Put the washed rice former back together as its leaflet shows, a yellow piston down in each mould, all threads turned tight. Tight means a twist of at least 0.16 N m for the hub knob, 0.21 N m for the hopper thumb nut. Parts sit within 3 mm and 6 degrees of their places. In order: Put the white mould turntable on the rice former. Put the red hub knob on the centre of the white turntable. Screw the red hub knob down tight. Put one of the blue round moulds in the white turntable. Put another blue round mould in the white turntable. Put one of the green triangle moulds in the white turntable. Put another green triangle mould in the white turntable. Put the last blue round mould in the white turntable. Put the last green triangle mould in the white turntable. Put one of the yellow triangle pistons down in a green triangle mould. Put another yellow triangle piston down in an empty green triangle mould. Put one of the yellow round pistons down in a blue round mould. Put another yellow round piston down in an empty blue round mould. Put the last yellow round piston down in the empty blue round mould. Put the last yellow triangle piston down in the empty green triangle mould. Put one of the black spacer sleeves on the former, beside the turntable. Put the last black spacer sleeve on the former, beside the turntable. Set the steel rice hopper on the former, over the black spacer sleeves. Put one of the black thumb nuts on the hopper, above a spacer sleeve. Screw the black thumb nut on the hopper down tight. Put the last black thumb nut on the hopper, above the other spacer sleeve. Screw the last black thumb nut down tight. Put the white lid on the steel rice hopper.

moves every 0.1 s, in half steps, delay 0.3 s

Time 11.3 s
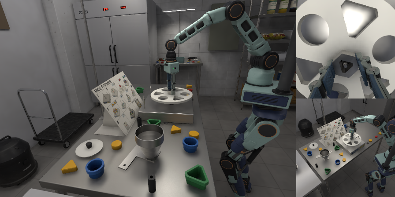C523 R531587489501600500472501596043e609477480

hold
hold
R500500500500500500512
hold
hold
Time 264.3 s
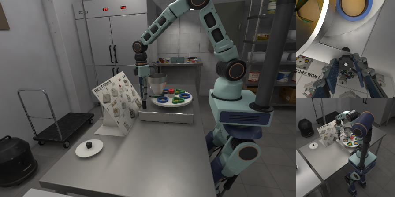C523 R486583474500600500536500407040e553465443

hold
R500488500
R502470501
R503444502
R505424503500498500500
R508408506500494500500
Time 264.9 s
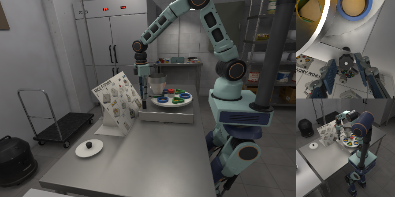C523 R487581474500600500536500407041e555464443

R516404509500490500500
R527414517498484499500
R542436524499478497500
R553460532501472498500
R561484538500466500503
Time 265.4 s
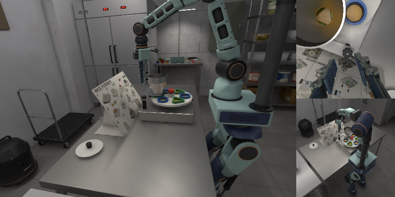C523 R490557477499600500543500410041e567459443

R566496541498464499500
R566500541501464498500
R566500538501464498500
R566500538500462500500
R566500541500464500500
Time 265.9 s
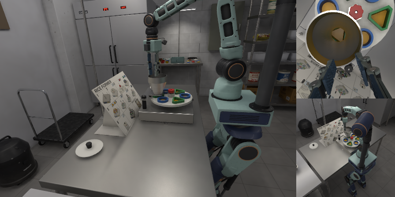C523 R507552487499600500569500427044e581455446

R568500540501464498500
R566502538501464498500
R565506540499464497500
R565518540499464497500
R566534541500464500503
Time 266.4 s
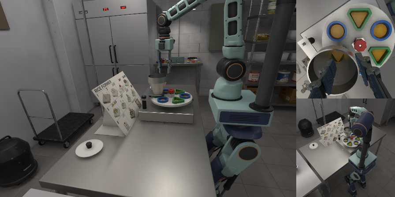C523 R526552498499600500590501455044e593454447

R566552538500464500500
R566566538501462498500
R563572539501464498500
R563572539503464499500
R566572538502464501500
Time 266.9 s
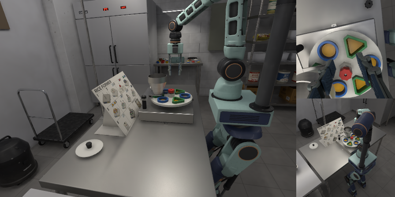C523 R544563509500600499599500489047e594454448

R566574538500464500500
R565574540501464498500
R563574539503464499500
R566574538503464499500
R565574540501464498500
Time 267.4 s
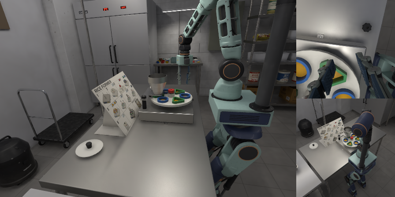C523 R562583519500600499598500522047e581456456

R555570533501468498500
R542566524502476501500
R524550514502486501500
R510532507501492498500
R502516501
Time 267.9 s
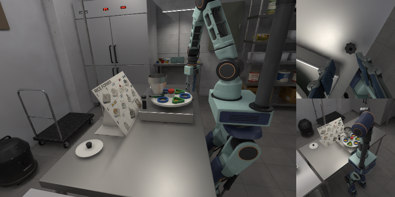C523 R577603528500600499587501549047e573464475

hold
hold
hold
R498510503
R497522505500498500500
R498536506
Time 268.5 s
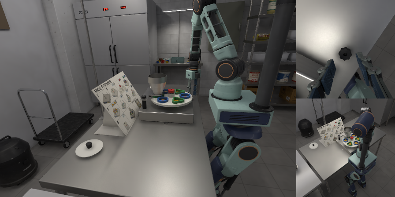C523 R579608529500600500585500552047e571466479

R498542506502498501500
R499534504
R500522500
hold
R501504498
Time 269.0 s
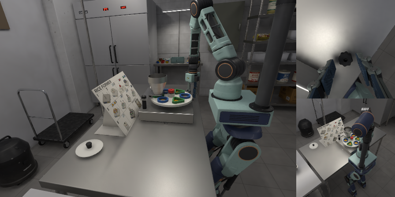C523 R578616531500600500584500554047e570471487

R500500500
R500500500500500500460
R500500500500500500460
R500500500500500500460
R500500500500500500464
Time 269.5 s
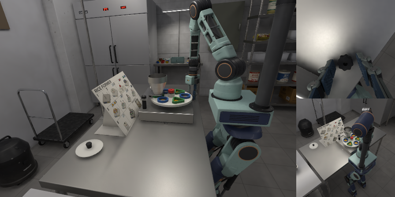C523 R578618531500600500584500554047e570471488

hold
hold
hold
hold
R498488499
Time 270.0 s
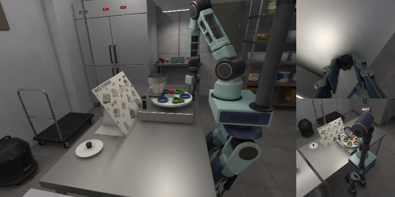C523 R578618531500600500584500554028e570471488

R496472499500498500500
R482454497500492500500
R466442496498486499500
R446438494498478499500
R427436493500472500500
R419438490500468500500
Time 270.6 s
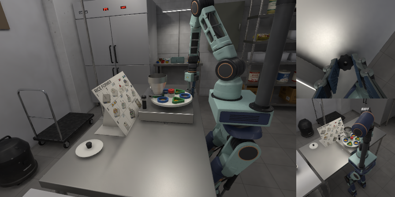C523 R574609530500600500581500558028e570467480

R416438491500466500500
R415440490499466502500
R415440490499466502500
R416444491500466500500
R415450490500466500500
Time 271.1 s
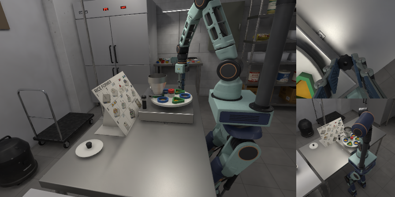C523 R553591528500600500560500580028e571461466

R413464488499466502500
R412474490499464502500
R409482491499464502500
R409486491500466500500
R410488489502464501500
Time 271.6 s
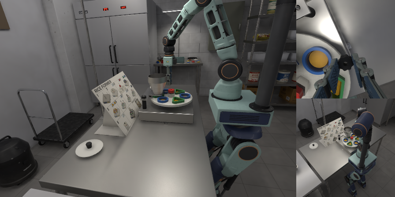C523 R529579525500600500531500595028e568461462

R410488489501464503500
R415488490501466503500
R421492491499468502500
R440496492499476502500
R462498495500486500500
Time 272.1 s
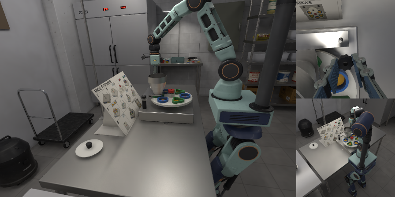C523 R504576522500600500498500600028e558466464

R482498497502492501500
hold
R500500500
hold
hold
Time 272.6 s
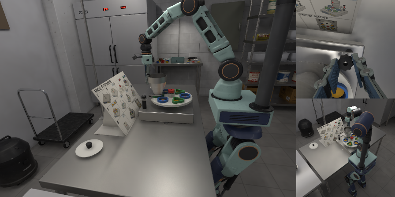C523 R495575521500600500484499599028e554469466

R505502503
R510504507
R516506509
R519508511
R516510509
R508514506
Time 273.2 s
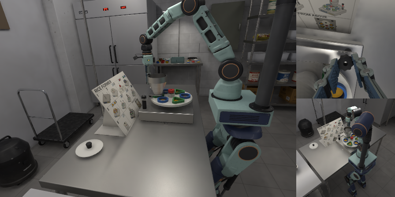C523 R497576522500600500485499599028e554468466

R502516501
R501516498
R501518498
R500520500
R499516502
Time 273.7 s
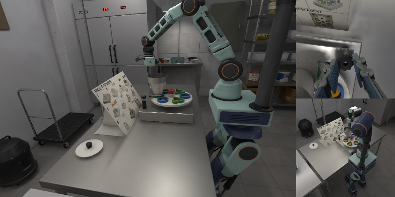C523 R499580523500600500484500599028e554469467

R500510500
R501504503500500500500
hold
hold
R499504502500546500500
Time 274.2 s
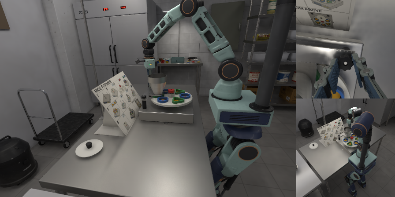C523 R499583523500600500484500599028e553470468

R501506503500590500500
R501506503500608500500
R501506503498610499500e474508477
R501506503498608499500
R501506503498608499500
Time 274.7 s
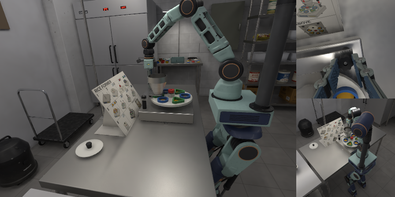C523 R499583523500600500537500593028e551470465

R501504503500610500500
R501504503500608500500
R501504503500610500500
R501504503498610499500
R501506503498608499500
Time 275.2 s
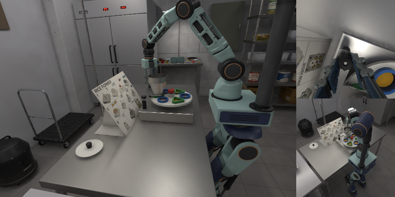C523 R499583523499600500598501519028e545472459

R502506504501608498500e472518473
R502504504501608498500
R502504504499610497500
R502506504499610497500
R503504502499610497500
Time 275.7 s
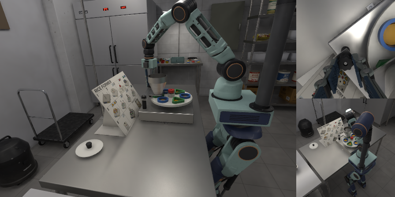C523 R499583523499600500568501427028e539476453

R503504502499610497500e467528474
R503504502498602499500
R503504502498564499500
R503504502498524499500
hold
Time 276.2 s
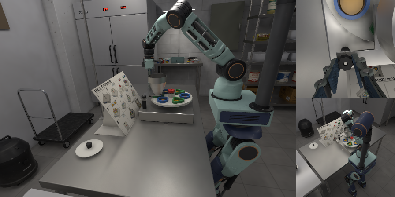C523 R499583523499600500475500403028e532481447

hold
R503504502498500499515
hold
hold
hold
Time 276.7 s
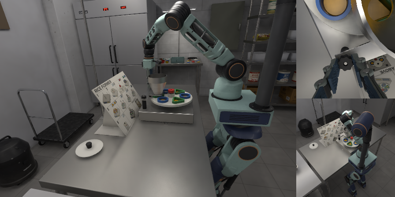C523 R499583523499600500466500406030e531482446

R498500499500498500500
R498498499500484500500
R500496500500464500500
R500496500500434500500
R500498500502406501500
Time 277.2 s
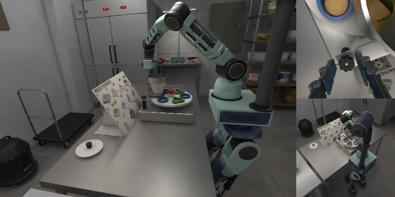C523 R499583523500600500470499404044e532482447

R500498500502392501500
R500498500500390500500
R500500500500390500500
R500500500500390500500e521486519
R500500500500392500500
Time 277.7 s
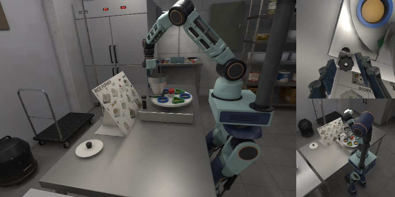C523 R499582523500600500551500414044e538477452

R500500500500392500500
R500500500500390500500
R500500500500392500500
R500500500499392502500
R500500500499392502500
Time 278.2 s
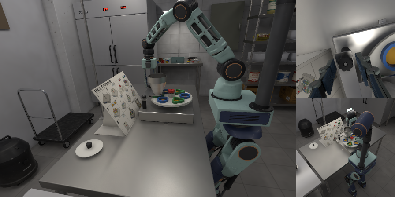C523 R499583523500600500600500501044e544473458

R500498500500392500500
R500498500502390501500
R500500500502390501500
R500500500500392500500e514498515
R498500499500392500500
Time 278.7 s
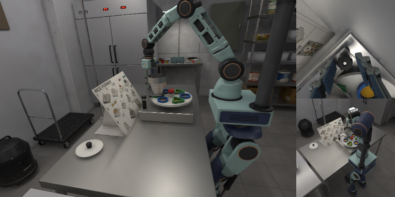C523 R499582523500600500551500586044e550470464

R498500499500390500500
R502500501500394500500
R500500500500392500500
R500500500500390500500
R500500500500390500500
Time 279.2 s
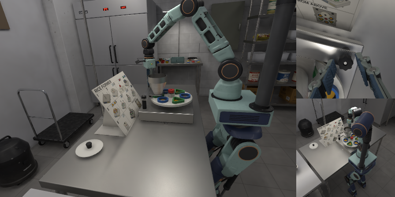C523 R499582523500600500454500589044e554470469

R500500500500390500500
R500500500500392500500
R500500500500392500500
R500500500500398500500
R500500500499436502500
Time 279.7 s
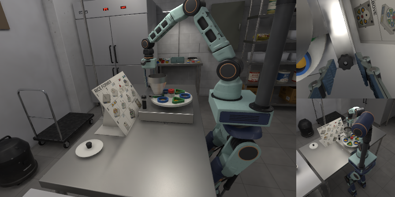C523 R499582523500600500400500506044e559469475

hold
hold
R500500500500500500460
R500500500500500500460
R500500500500500500460
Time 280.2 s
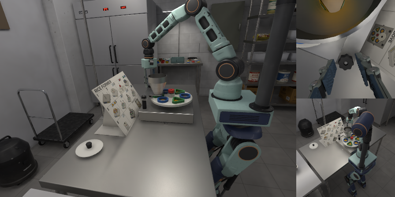C523 R499582523500600499409500458044e561470478

R500500500500502500463
hold
hold
hold
hold
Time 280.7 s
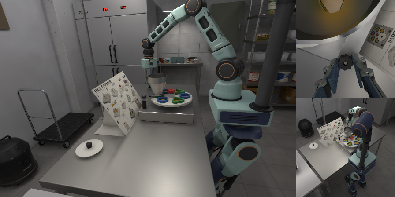C523 R499582523500600499409500458028e561470478

R502500501500542500500
R502500501500586500500e483498479
R502500501500604500500
R500500500500606500500
R500500500500604500500
R500500500500604500500
R500500500498604499500
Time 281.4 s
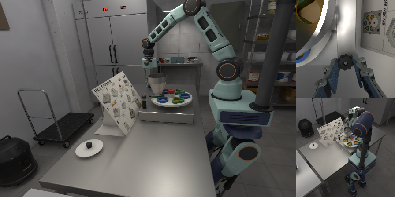C523 R499582523499600500402499518028e558469473

R500500500498604499500
R500500500498602499500
R500500500498604499500
R502500501498604499500
R501500503498606499500
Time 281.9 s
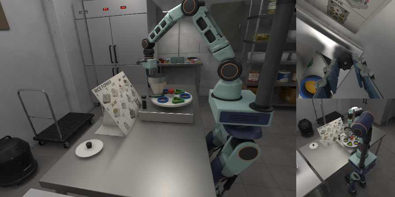C523 R499582523499600500460500592028e554469468

R501500503498604499500
R501500503498604499500e478508480
R501500503498604499500
R501500503500602500500
R501500503500604500500
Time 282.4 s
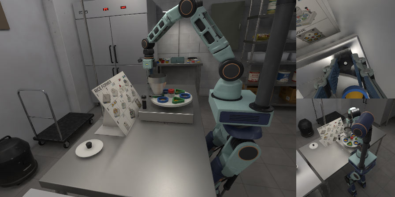C523 R499582523500600500554500584028e549471463

R501500503500606500500
R501500503500606500500
R502500504500606500500
R502500504500604500500e475514476
R502500504500602500500
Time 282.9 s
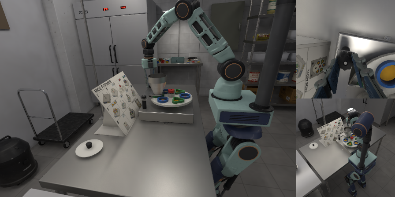C523 R499582522500600500600500492028e544473458

R503500502500606500500
R503500502500604500500
R503500502500604500500
R503500502498606499500
R503500502498604499500
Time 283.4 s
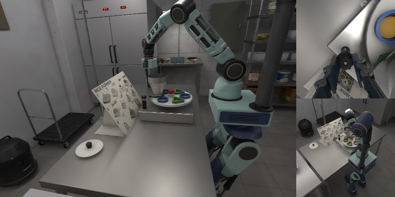C523 R499582523499600500557500418028e538477452

R503500502499598497500e472526478
R503500502499562497500
hold
hold
hold
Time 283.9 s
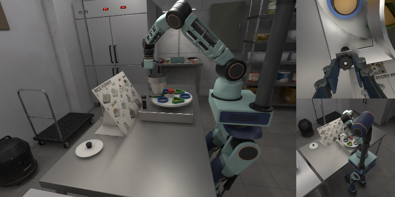C523 R498582523499600500469500405028e532482446

R503500502500500500515
hold
hold
hold
R500502500498490499500
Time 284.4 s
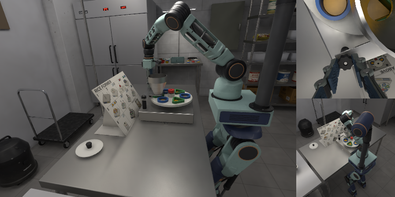C523 R499582523499600500465500406036e532482446

R500502500498474499500
R500502500500448500500
R500502500502418501500
R500500500500398500500
R500500500500392500500
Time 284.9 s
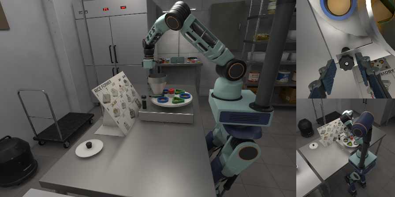C523 R499583523500600500478500402044e533481448

R500500500500392500500e522482520
R500500500502392501500
R500500500500392500500
R500498500500392500500
R500498500499390502500
